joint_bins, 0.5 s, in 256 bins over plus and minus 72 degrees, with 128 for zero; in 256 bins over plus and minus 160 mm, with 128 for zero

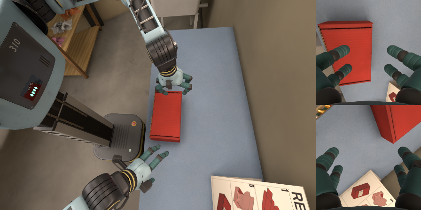R joints 71 74 -88 121 72 -49 -9, 470 -217 138, 37 33 -87, 42 78 47, 99, tips 19 -58 131, 19 58 131, -19 58 132, -19 -58 132. L joints 93 24 -103 88 84 -73 -117, 535 70 160, 17 -1 -98, 98 -3 17, 56, tips 19 36 119, 19 -36 119, -19 -37 119, -19 36 119. Torso joints 793. Base. Camera 547 -218 682, -14 38 -91, 99 8 -12

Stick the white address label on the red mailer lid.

113 153 124 138 67 154 200 139 128 142 128 128 116 128 128 115 128 128 140 128 128 128 128 127 128 128 128 127 128 128 128 128 128 128 128 128 128 128 128 128 128 128 128 128
